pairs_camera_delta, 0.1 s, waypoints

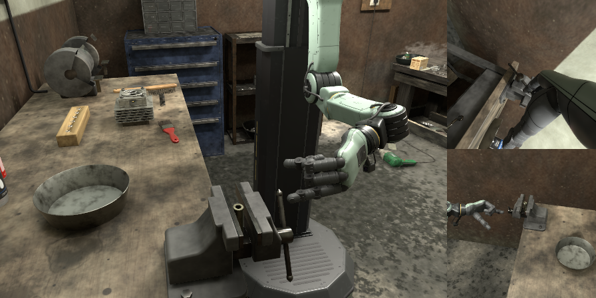R 144 64 715, -96 21 21, -10 45 -89, 80, tips 20 -13 147, 20 121 150, 8 52 90, -13 49 80. Camera 472, -2 -89 -46

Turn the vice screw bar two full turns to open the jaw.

position x=-15 y=+5 z=-9 rotation rx=+0.0 ry=+0.1 rz=-0.2 grip=+1 thumb thumb_x=+0 thumb_y=+0 thumb_z=+0 index index_x=+0 index_y=+4 index_z=-2 middle middle_x=+0 middle_y=+0 middle_z=+0 ring ring_x=+0 ring_y=+0 ring_z=+0
